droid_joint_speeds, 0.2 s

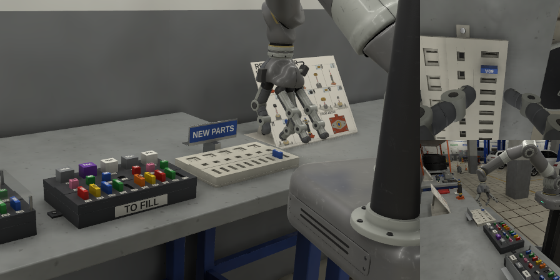R joints -27 46 -48 93 18 70 110, 642 -67 962, -2 0 -100, -95 -31 2, 36, tips 0 -30 176, 30 125 157, 0 28 178, -30 124 157. Torso joints 778. Camera -499 547 1317, 89 -35 -29, -35 -94 4

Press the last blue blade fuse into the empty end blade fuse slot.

[0.17, 0.17, 0.09, -0.05, 0.16, -0.14, -0.10, 0.77, 0.000, 0.000, 0.000, 0.000, 0.000, 0.000, 0.000, 0.000, 0.000, 0.000, 0.000, 0.000, 0.000]
